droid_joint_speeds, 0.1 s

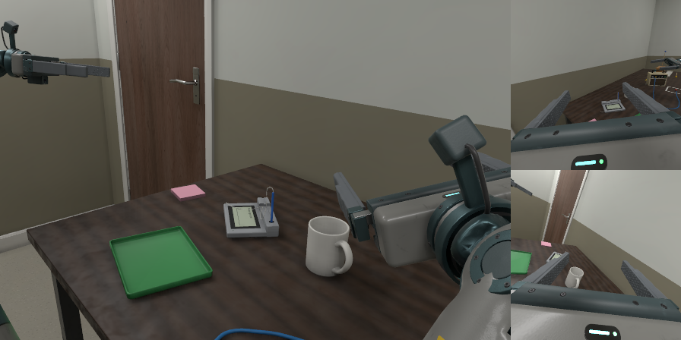R joints 3 33 45 119 -82 76 -52, 525 -448 293, 79 61 -7, 60 -75 29, 128. L joints 13 43 22 118 -77 65 -26, 574 336 339, 63 -78 -7, -77 -63 10, 128. Torso joints 678. Camera 78 -583 444, 74 59 -34, 63 -77 4

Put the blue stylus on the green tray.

[0.00, 0.00, -0.01, 0.02, -0.01, -0.01, 0.02, 0.00, 0.00, 0.00, 0.01, 0.00, 0.00, 0.01, 0.00, 0.00, 0.088]
